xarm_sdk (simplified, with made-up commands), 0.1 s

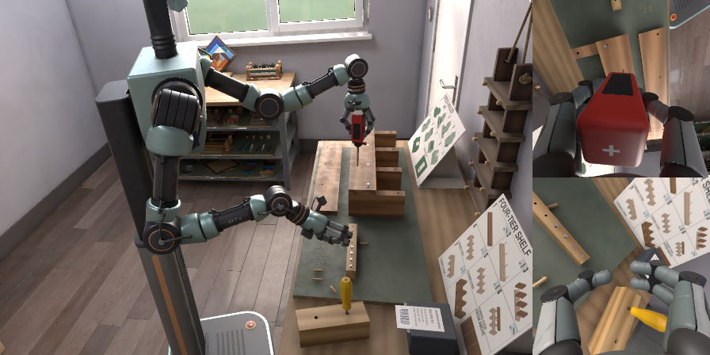R 462 -291 1000, 74 -13 -67, 40 -72 57, 22, tips 0 -20 129, 12 19 131, -12 19 131. L 645 137 1131, 3 -4 -100, -82 57 -5, 35, tips 0 25 144, 12 -27 147, -12 -27 147. Base. Camera 194 -1194 1784, 7 86 -51, 99 -13 -10
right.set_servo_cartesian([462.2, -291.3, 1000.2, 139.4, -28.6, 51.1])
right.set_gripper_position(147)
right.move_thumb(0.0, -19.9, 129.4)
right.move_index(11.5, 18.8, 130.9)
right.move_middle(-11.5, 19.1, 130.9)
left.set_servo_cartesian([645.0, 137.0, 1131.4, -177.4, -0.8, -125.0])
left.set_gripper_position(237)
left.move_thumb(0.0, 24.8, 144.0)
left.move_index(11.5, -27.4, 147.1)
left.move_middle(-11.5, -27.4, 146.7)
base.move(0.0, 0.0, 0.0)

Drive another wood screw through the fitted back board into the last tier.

right.set_servo_cartesian([463.4, -289.1, 1000.5, 139.2, -28.4, 51.1])
right.move_thumb(0.0, -20.0, 129.4)
right.move_index(11.5, 19.1, 131.0)
right.move_middle(-11.5, 19.8, 130.8)
left.set_servo_cartesian([645.9, 140.2, 1131.1, -177.2, -1.0, -125.0])
left.set_gripper_position(135)
left.move_thumb(0.0, -8.1, 128.2)
left.move_index(11.5, 2.5, 135.2)
left.move_middle(-11.5, 1.2, 136.1)
base.move(-16.5, -19.2, -3.2)
